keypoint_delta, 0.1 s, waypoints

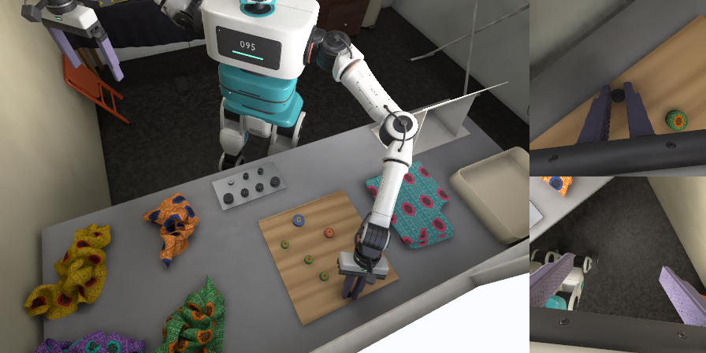R -442 530 661, 0 100 0, -94 0 34, 128. L 306 928 144, -4 92 -40, -99 0 11, 19. Base. Camera 954, 4 85 52, 100 -5 0

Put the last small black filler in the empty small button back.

R500500501 L497471504506500499492500501 B500500500
